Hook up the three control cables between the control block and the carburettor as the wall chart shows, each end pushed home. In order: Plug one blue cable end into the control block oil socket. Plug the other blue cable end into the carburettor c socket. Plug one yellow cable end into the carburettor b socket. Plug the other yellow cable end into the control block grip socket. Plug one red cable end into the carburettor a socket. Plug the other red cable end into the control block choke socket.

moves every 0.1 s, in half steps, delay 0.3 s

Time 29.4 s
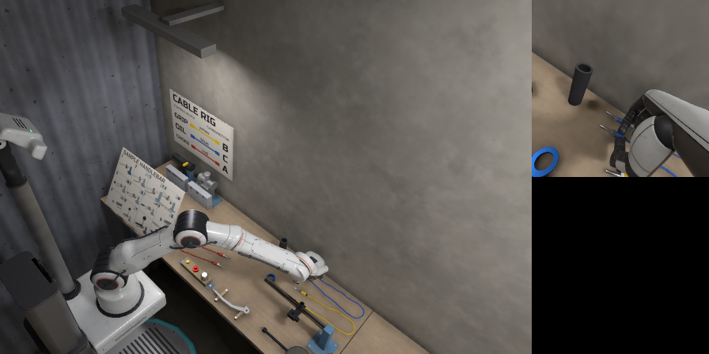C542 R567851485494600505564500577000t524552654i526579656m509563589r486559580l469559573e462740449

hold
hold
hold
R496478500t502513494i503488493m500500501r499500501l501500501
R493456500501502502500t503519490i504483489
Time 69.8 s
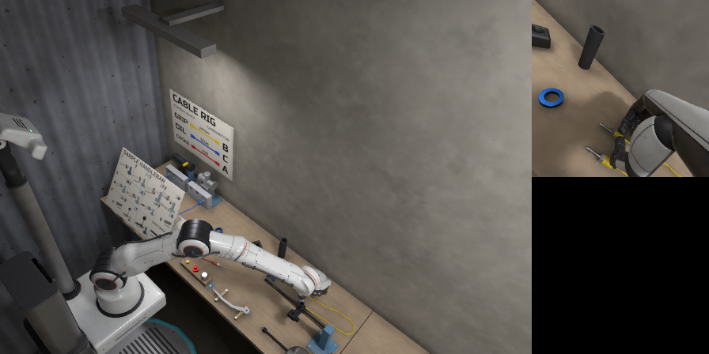C542 R569858467498600491553509584000t525553654i526579656m509562600r486557590l470557580e465745444

R502472506t501508497m500500496r499501496l500501497
R500480504m500500496r499501496l500501497
hold
Rm500502498r500502498l500501498
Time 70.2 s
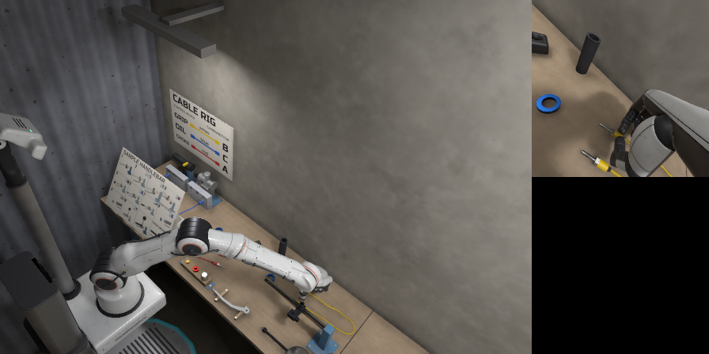C542 R570853468498600491553509584000t525553654i526579656m510562594r486558584l470558576e464743445

R496498500
hold
R497492499t501511495i501489494r499501500
R497476499503502501500t503518491i503483490l500499501
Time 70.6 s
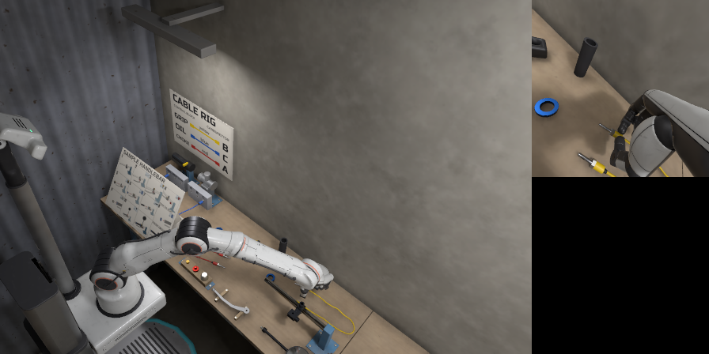C542 R571850468498600491553509584000t525553654i527580656m510564590r486560580l469559572e464743445

R495452503507506503500t503519490i504481489
R486426511508510505500t503520490r500501499
R476404518508514505500l501501499
R466390525510514505500m500500499
R461382528510516505500
